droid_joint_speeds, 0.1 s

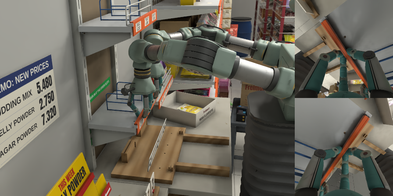R joints 103 16 -96 67 -115 111 14, 603 -92 1019, 2 0 -100, -100 0 -2, 5, tips 0 -14 146, 7 7 143, -3 7 145. L joints 113 15 -117 68 -91 94 17, 601 108 1019, 2 0 -100, 100 0 2, 4, tips 0 15 145, 4 -5 145, -6 -6 143. Torso joints 343. Base. Camera 325 1193 1517, 22 -91 -36, -97 -22 -3

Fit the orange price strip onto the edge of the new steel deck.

[0.00, 0.00, 0.00, 0.00, 0.00, 0.00, 0.00, 0.79, 0.000, 0.000, 0.000, 0.000, 0.000, 0.000, 0.000, 0.000, 0.000, 0.00, 0.00, 0.00, 0.00, 0.00, 0.00, 0.00, 0.80, 0.000, 0.000, 0.000, 0.000, 0.000, 0.000, 0.000, 0.000, 0.000, 0.000, 0.000, 0.000, 0.00]
